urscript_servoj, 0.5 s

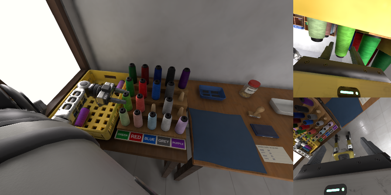R joints 151 14 -121 75 -32 99 -132, 396 -73 572, 0 0 -100, 0 -100 0, 110. L joints -7 31 28 79 112 -94 86, 367 349 157, 42 -90 -15, 91 42 1, 53. Torso joints 474. Base. Head 34 48. Camera 105 44 585, 56 37 -74, 56 -83 0
servoj([2.6379, 0.2421, -2.1173, 1.3047, -0.5555, 1.7244, -2.2989]) # right
rq_move(0) # right
servoj([-0.1275, 0.5491, 0.4837, 1.3717, 1.9600, -1.6449, 1.5096]) # left
rq_move(133) # left
set_torso([0.474])
set_base([0.000, 0.000, 0.0000])
set_head([0.5932, 0.8368])

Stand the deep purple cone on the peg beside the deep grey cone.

servoj([-0.2089, 0.5768, 0.5857, 1.5201, 1.9053, -1.6168, 1.3657]) # left
set_base([0.000, 0.000, -0.0003])
set_head([0.5919, 0.8360])
